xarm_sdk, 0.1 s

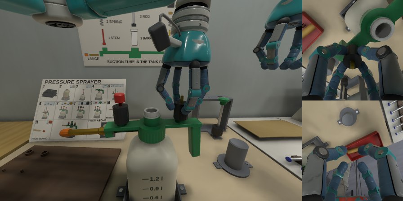R 501 -142 329, -1 0 -100, -76 -64 1, 29, tips 0 -21 123, 21 0 123, 0 21 123, -21 0 123. L 379 52 248, -1 1 -100, -46 89 1, 28, tips 0 20 123, 21 0 123, 0 -21 123, -21 0 123. Base. Head 22 17. Camera 164 34 321, 89 35 -30, 37 -93 0
right.set_servo_cartesian([501.5, -141.5, 329.2, 179.6, 0.1, -49.9])
right.set_gripper_position(196)
right.move_thumb(0.0, -21.3, 123.3)
right.move_index(20.9, 0.0, 123.3)
right.move_middle(0.0, 21.2, 122.9)
right.move_ring(-20.9, 0.0, 123.4)
left.set_servo_cartesian([379.1, 52.0, 248.1, 179.3, -0.6, -152.4])
left.set_gripper_position(189)
left.move_thumb(0.0, 20.4, 123.1)
left.move_index(20.8, 0.0, 123.1)
left.move_middle(0.0, -21.0, 123.4)
left.move_ring(-20.6, 0.0, 123.3)
base.move(0.0, 0.0, 0.0)
head.move(21.6, 17.2)

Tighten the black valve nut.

right.set_servo_cartesian([501.3, -141.6, 329.6, 179.6, 0.1, -49.9])
right.move_thumb(0.0, -20.9, 123.4)
right.move_index(21.1, 0.0, 123.5)
right.move_middle(0.0, 21.9, 123.0)
right.move_ring(-21.5, 0.0, 123.5)
left.set_servo_cartesian([379.3, 51.6, 247.7, 179.4, -0.1, -129.9])
left.set_gripper_position(231)
left.move_thumb(0.0, 24.4, 123.1)
left.move_index(24.8, 0.0, 123.1)
left.move_middle(0.0, -23.3, 123.4)
left.move_ring(-22.8, 0.0, 123.2)
